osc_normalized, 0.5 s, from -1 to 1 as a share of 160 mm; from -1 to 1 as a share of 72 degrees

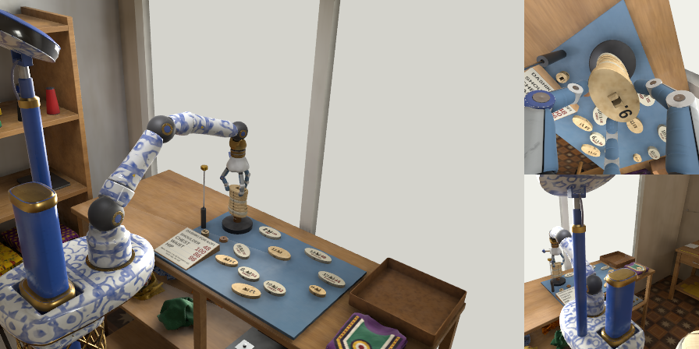R 631 -53 1042, 1 0 -100, 50 -86 1, 64, tips 0 -40 147, 36 20 147, -33 20 146. Base. Camera -706 -1250 1960, 70 57 -43, 64 -77 4

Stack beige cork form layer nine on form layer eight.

[0.000, 0.001, 0.008, 0.000, 0.000, 0.000, 0.01, 0.000, -0.054, 0.008, 0.067, 0.047, 0.010, -0.050, 0.033, 0.009, 0.000, 0.000, 0.000]
